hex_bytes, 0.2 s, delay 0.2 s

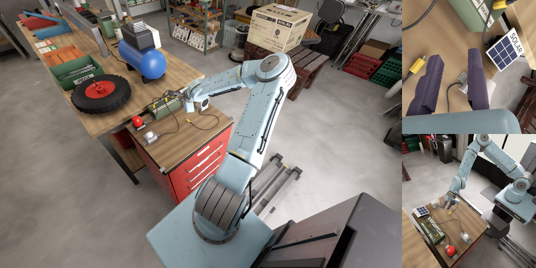R -104 603 706, -51 71 50, -16 -64 75, 30. Camera 1495, 0 79 62, 100 0 0

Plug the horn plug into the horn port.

73F7937E480E816B64971
